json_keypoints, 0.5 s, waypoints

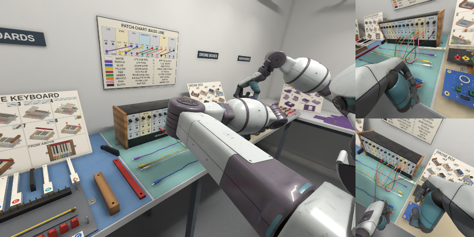R 625 -400 237, -22 16 -96, 98 7 -21, 8, tips 24 38 133, 26 78 135, 9 54 92. L 588 -309 24, 20 -27 -94, -72 -69 5, 0, tips 25 -45 133, 28 -68 135, 9 -56 79. Base. Camera 226 441 450, 70 -62 -36, -64 -76 7
{"right": {"points": [651.2, -419.0, 352.2, 611.3, -401.2, 239.6, 638.3, -399.3, 233.7], "thumb": [23.7, 38.1, 132.9], "index": [26.2, 78.1, 135.1], "middle": [8.9, 54.3, 92.3]}, "left": {"points": [563.4, -275.7, 136.9, 580.5, -315.6, 24.6, 594.9, -301.7, 23.7], "thumb": [24.6, -45.4, 132.8], "index": [27.5, -68.3, 135.1], "middle": [8.9, -55.8, 78.5]}, "base": [0.0, 0.0, 0.000]}

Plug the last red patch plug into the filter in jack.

{"right": {"points": [650.9, -418.2, 352.2, 610.6, -400.4, 239.7, 638.6, -398.5, 233.6], "thumb": [23.8, 38.2, 132.9], "index": [26.0, 77.9, 134.9], "middle": [8.9, 54.4, 92.4]}, "left": {"points": [606.3, -201.1, 227.9, 627.8, -244.5, 117.7, 637.8, -227.4, 114.7], "thumb": [25.2, -51.3, 129.7], "index": [29.0, -61.8, 131.5], "middle": [8.9, -55.1, 78.9]}, "base": [0.2, -0.3, 0.000]}
